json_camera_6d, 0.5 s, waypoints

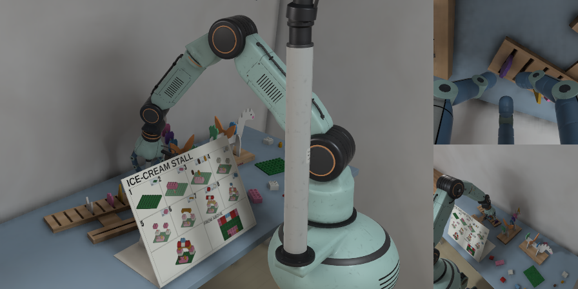R -232 92 1626, -20 78 60, -80 23 -56, 26, tips 0 -21 147, 18 11 146, -18 11 146. Base. Camera 900, 6 -90 -42
{"arm": {"position": [-0.232, 0.092, 1.626], "rotation": [0.571, 0.586, -0.575, -0.797, 0.228, -0.559], "gripper": 0.026, "thumb": [0.000, -0.021, 0.147], "index": [0.018, 0.011, 0.146], "middle": [-0.018, 0.011, 0.146]}, "base": [0.000, 0.000, 0.000]}

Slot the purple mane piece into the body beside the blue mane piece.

{"arm": {"position": [-0.251, 0.137, 1.657], "rotation": [0.568, 0.592, -0.572, -0.797, 0.220, -0.563], "gripper": 0.026, "thumb": [0.000, -0.021, 0.147], "index": [0.018, 0.011, 0.146], "middle": [-0.019, 0.011, 0.146]}, "base": [0.000, 0.000, 0.000]}
